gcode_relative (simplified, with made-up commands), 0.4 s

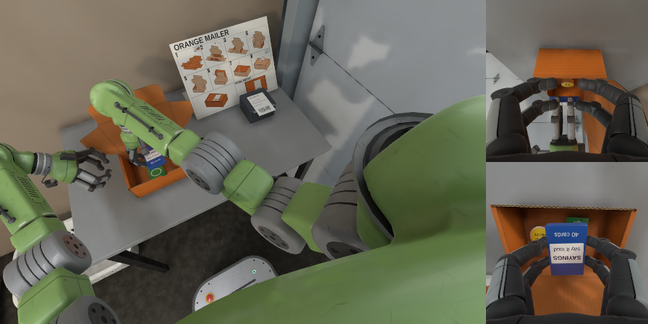R 587 51 917, -2 -2 -100, -5 100 -1, 53, tips 18 -34 147, 18 34 146, -18 34 146, -18 -34 147. L 592 193 922, 0 -64 -77, 100 -1 0, 26, tips 18 21 131, 18 -21 130, -18 -21 130, -18 21 130. Base. Camera 94 -30 1547, 44 -24 -86, -47 -88 0

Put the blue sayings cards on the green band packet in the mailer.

T1 G91 G1 X6.9 Y15.8 Z0.3 A-0.1 B0.0 C-1.7 S37.5
T2 G91 G1 X-0.1 Y0.0 Z0.1 A0.0 B0.0 C0.0 S26.8
